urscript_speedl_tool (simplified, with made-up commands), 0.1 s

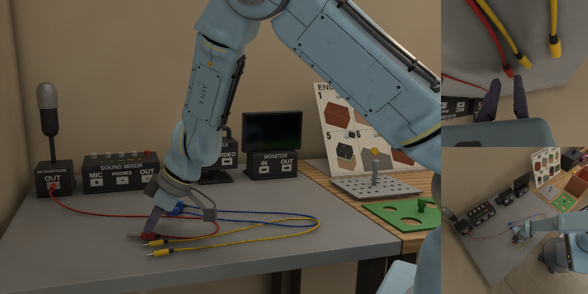R -138 339 731, -49 87 -1, 1 0 -100, 23. Camera 372, 0 24 97, 100 0 0

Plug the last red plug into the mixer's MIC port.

speedl(in_tool([0.023, 0.001, 0.053, 0.03, -0.02, 0.06]), a=5)
rq_move(172)
